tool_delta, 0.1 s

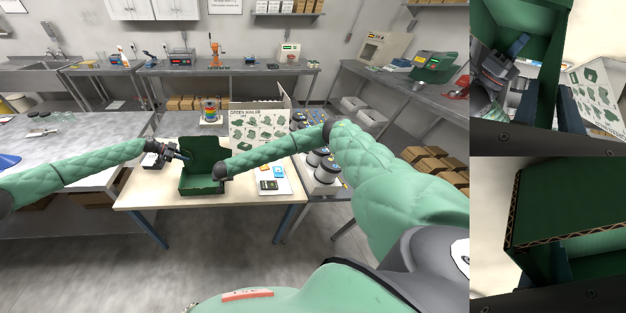R -65 745 574, -3 90 43, -100 0 -7, 9. L -264 615 632, 87 50 5, -6 1 100, 22. Base. Camera 769, 0 69 72, 100 0 0

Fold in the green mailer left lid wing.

R502499509501497500498 L500501500499500500499 B500500500
